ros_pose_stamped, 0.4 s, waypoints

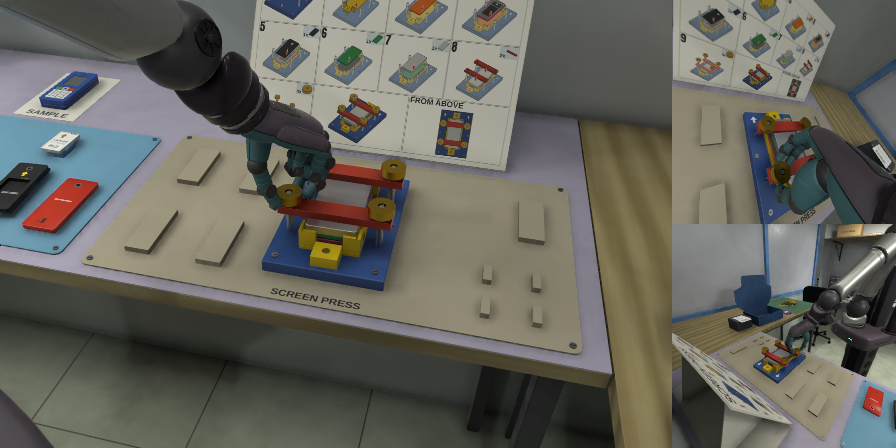R 510 131 77, 0 0 -100, 97 -23 0, 27, tips 6 25 123, 24 66 125, 5 69 126, -10 43 56, -22 42 51. Camera 105 -316 503, 58 53 -62, 68 -73 2
pose: {position: {x: 0.5102, y: 0.1309, z: 0.0767}, orientation: {x: -0.784, y: -0.621, z: 0.000, w: 0.002}}
gripper: {position: 0.0272}
thumb: {thumb_x: 0.0063, thumb_y: 0.0252, thumb_z: 0.1230}
index: {index_x: 0.0244, index_y: 0.0661, index_z: 0.1250}
middle: {middle_x: 0.0049, middle_y: 0.0688, middle_z: 0.1256}
ring: {ring_x: -0.0100, ring_y: 0.0426, ring_z: 0.0555}
little: {little_x: -0.0220, little_y: 0.0416, little_z: 0.0506}

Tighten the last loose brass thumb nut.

pose: {position: {x: 0.5101, y: 0.1306, z: 0.0773}, orientation: {x: -0.786, y: -0.619, z: 0.000, w: 0.001}}
gripper: {position: 0.0412}
thumb: {thumb_x: 0.0139, thumb_y: 0.0183, thumb_z: 0.1243}
index: {index_x: 0.0235, index_y: 0.0742, index_z: 0.1251}
middle: {middle_x: 0.0059, middle_y: 0.0748, middle_z: 0.1256}
ring: {ring_x: -0.0099, ring_y: 0.0418, ring_z: 0.0634}
little: {little_x: -0.0209, little_y: 0.0394, little_z: 0.0584}
